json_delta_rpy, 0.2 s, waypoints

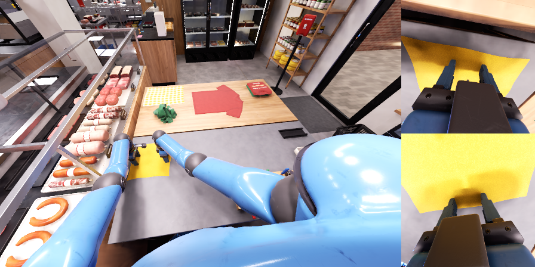R 619 18 17, 0 0 -100, 96 -27 0, 56. L 671 211 16, 0 0 -100, 96 -26 0, 56. Base. Camera 102 -28 823, 60 -23 -77, -36 -93 0

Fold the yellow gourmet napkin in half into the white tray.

{"right": {"position": {"x": 0.1, "y": -0.4, "z": -1.6}}, "left": {"position": {"x": 0.3, "y": 0.0, "z": -1.5}, "rotation": {"roll": 0.0, "pitch": -0.1, "yaw": 0.0}}, "base": {"forward": 0.1, "left": 0.0, "turn_left": 0.0}}
